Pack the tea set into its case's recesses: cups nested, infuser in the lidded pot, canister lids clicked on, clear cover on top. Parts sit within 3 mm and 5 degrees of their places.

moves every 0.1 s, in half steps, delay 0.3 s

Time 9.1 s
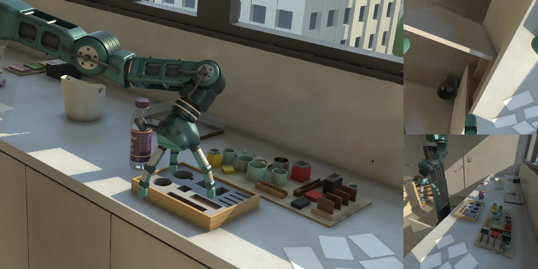C520 R494643559500600500581500559148t500416653i573542653m427542653e446580590

hold
R508510508502506494500t500506500i495497500m505497500
R520524518503514488500t500512500i490494500m510494500
R528536528505520483500i490494500m510494500
R535536532504526476500t500509500i491495500m509495500
R535536532505530474500t500506500i491495500m509495500
R533532532506530477500t500505500i497498500m503498500
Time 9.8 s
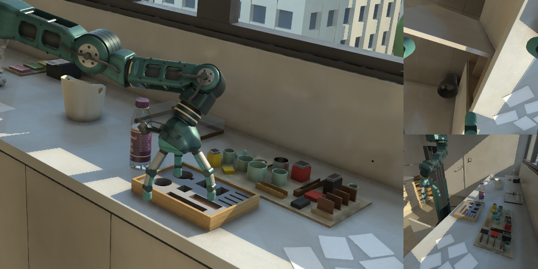C520 R498647563507600502585493551131t500426653i564537653m436537653e447579591

R528530533508532479500t500505500i497498500m503498500
R528526533508532479500t500499500i496498500m504498500
R524526533509532482500t500510501i480488499m520488499
R522524533509534482500t500501500i499499500m501499500
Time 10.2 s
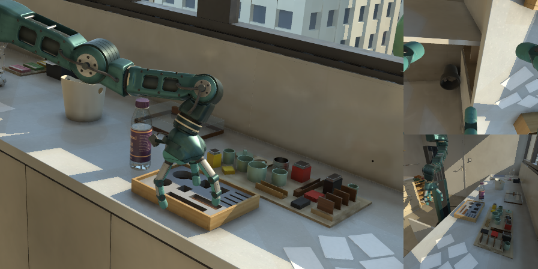C520 R506654570524597502592476531117t500433653i558533653m442533653e445587593

R518522532510534484500t500508500i493496500m507496500
R514520533512534485500t500498499i509505500m491505500
R512518532514534487500
R508520533513534489500
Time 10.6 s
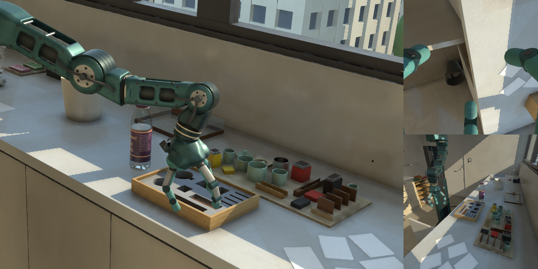C520 R511659577537593500593463506101t500438653i549529653m451529653e442594595

R505518535515534492500
R501518535517534492500
R499516535516534494500
R494516536518534496500
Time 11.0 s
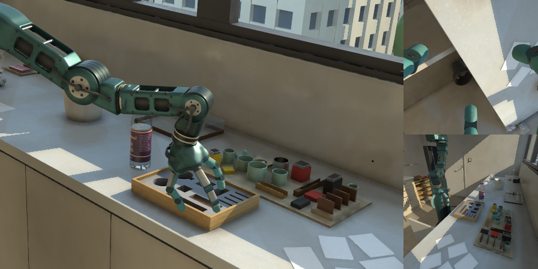C520 R513663583543590499589457482109t500437653i554531653m446531653e440599596

R491514539519534497500
R487514540519534499500
R485512541520534501500
R482512543522532504500
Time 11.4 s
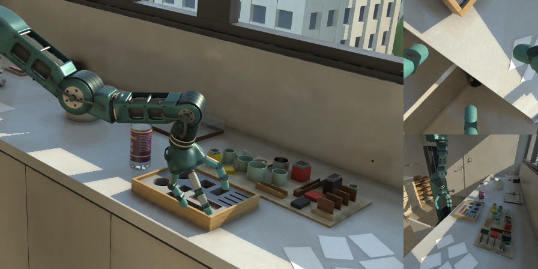C520 R512666590546589498579458456110t500437653i555532653m445532653e436606599

R477510546521530506500
R473510547523530508500
R469508547525530509500
R464506548524528511500
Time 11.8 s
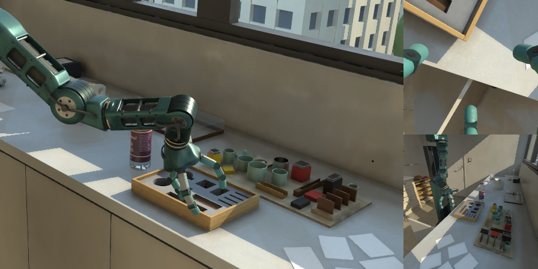C520 R509669599545589500566467432110t500437653i555532653m445532653e431613601

R462504550525526513500
R459502553525524515500
R454500554526524517500
R450498555526522519500
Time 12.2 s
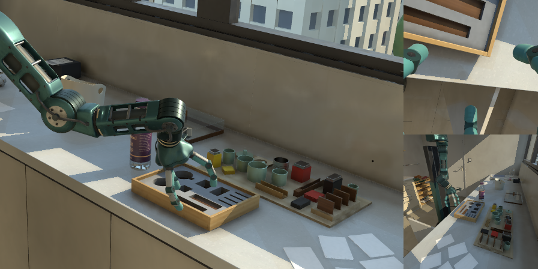C520 R501670611538592508549487414110t500437653i555532653m445532653e423622604

R452496549524518519500
R455494544521516516500
R469496531515510512500
R486498515
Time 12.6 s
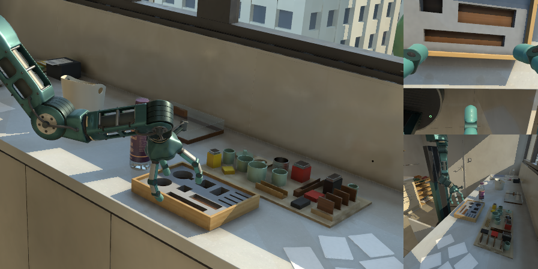C520 R491670622528594519535509407110t500436653i555532653m445532653e417627607

hold
hold
hold
hold
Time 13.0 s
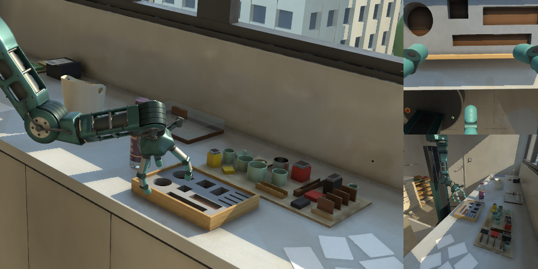C520 R486669627524594524530517406110t500436653i555532653m445532653e414629607

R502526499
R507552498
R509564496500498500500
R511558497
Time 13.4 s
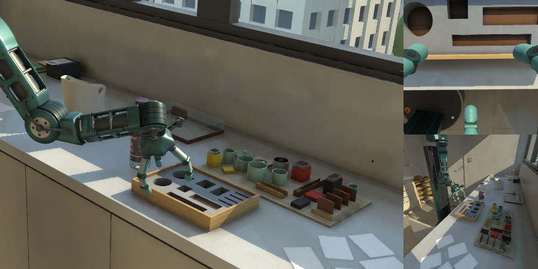C520 R486670627524594525530517406110t500436653i555532653m445532653e414629607

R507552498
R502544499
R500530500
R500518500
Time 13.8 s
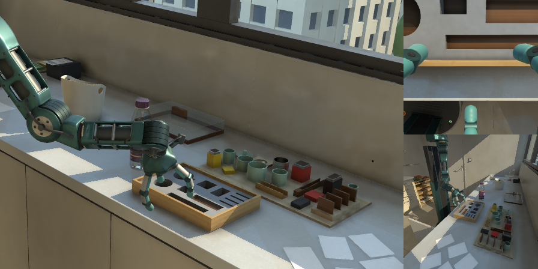C520 R488682626523594525531517407110t500436653i555532653m445532653e415628607

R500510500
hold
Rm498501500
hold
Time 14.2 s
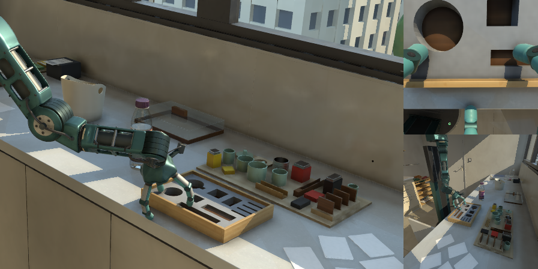C520 R488688626523594525531517407110t500436653i555532653m446531653e416627607

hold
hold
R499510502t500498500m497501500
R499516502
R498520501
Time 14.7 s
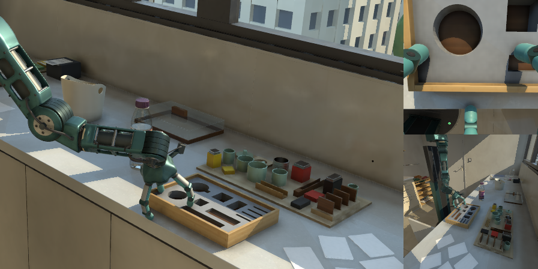C520 R489688626523594524531517406110t500437653i556532653m446531652e416627607

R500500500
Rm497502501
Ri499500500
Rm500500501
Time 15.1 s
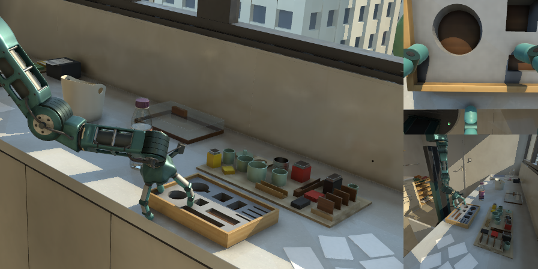C520 R489688626524594524531516406110t500437653i556532653m446531652e417627607

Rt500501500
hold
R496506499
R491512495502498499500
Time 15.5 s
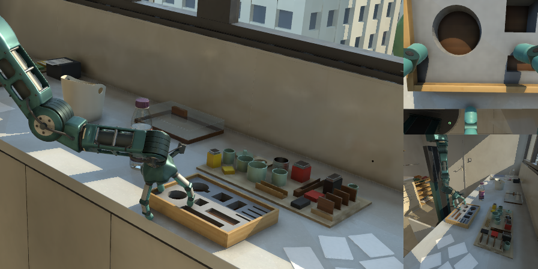C520 R489688626523594524531517406112t500436653i555532653m444532653e417627607

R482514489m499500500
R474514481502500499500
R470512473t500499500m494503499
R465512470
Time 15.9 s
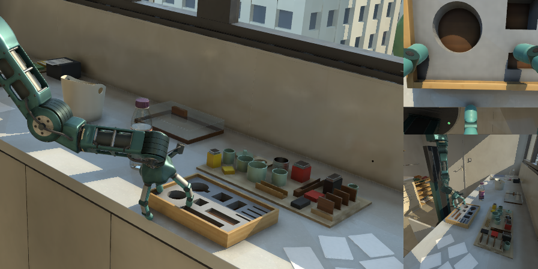C520 R488688625523594525532517407108t500437653i555532653m448530653e416628607

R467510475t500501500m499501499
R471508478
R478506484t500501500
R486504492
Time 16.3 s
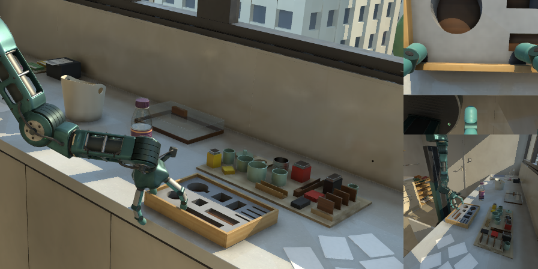C520 R483689620525593527532519407114t500435652i557533653m444532652e411631604

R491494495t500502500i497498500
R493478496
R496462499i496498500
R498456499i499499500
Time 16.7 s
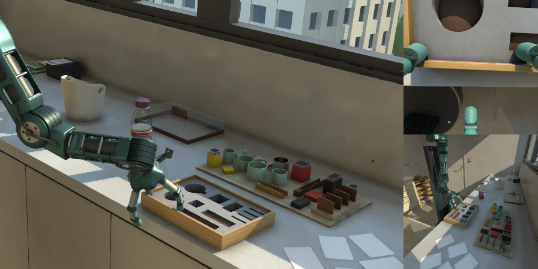C520 R481688619524593527532519407113t500436652i557533652m445532652e410631604

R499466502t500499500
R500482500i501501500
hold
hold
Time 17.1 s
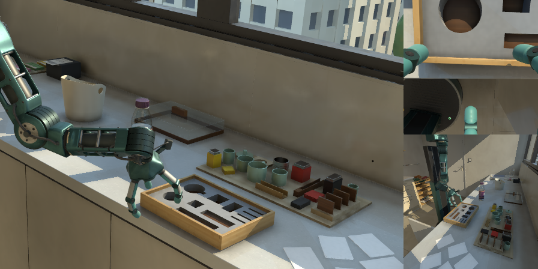C520 R480681618524594526532517407110t500437652i554531652m445532652e409632604

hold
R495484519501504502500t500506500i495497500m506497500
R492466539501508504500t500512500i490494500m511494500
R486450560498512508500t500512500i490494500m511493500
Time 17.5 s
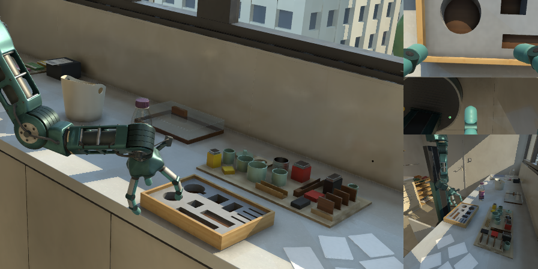C520 R480680618524594526532517407111t500436652i555532652m445532652e409632604

R483440572497516510500i490494500m511494500
R481432580499518510500t500504500i490494500m511494500
R478432581500518508500t500503500i490494500
R478430581500518508500t500506500i496497500m504498500
